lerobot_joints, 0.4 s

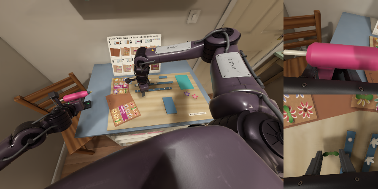R joints 98 39 -113 98 -71 3 64, 488 -185 53, 0 -1 -100, 100 -9 1, 35. L joints 38 71 -61 130 -16 -56 93, 528 207 136, 84 -3 -55, -4 -100 0, 47. Torso joints 700. Base. Head -23 55. Camera 122 -27 600, 53 -22 -82, -38 -92 0
{"right_j1.pos": 98.1, "right_j2.pos": 38.5, "right_j3.pos": -113.1, "right_j4.pos": 97.6, "right_j5.pos": -71.3, "right_j6.pos": 3.4, "right_j7.pos": 63.5, "right_grip.pos": 32, "left_j1.pos": 37.9, "left_j2.pos": 70.6, "left_j3.pos": -61.0, "left_j4.pos": 130.2, "left_j5.pos": -15.7, "left_j6.pos": -56.1, "left_j7.pos": 92.7, "left_grip.pos": 43, "t1.pos": 700.4, "forward.pos": 0.0, "left.pos": 0.0, "turn_left.pos": 0.0, "pan.pos": -22.6, "tilt.pos": 55.0}

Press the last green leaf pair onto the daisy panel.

{"right_j1.pos": 96.3, "right_j2.pos": 25.9, "right_j3.pos": -110.6, "right_j4.pos": 98.8, "right_j5.pos": -71.2, "right_j6.pos": 2.6, "right_j7.pos": 72.3, "right_grip.pos": 29, "left_j1.pos": 37.9, "left_j2.pos": 70.7, "left_j3.pos": -60.8, "left_j4.pos": 130.4, "left_j5.pos": -16.2, "left_j6.pos": -56.1, "left_j7.pos": 93.1, "left_grip.pos": 42, "t1.pos": 699.7, "forward.pos": -0.1, "left.pos": -0.2, "turn_left.pos": 0.0, "pan.pos": -22.6, "tilt.pos": 55.0}
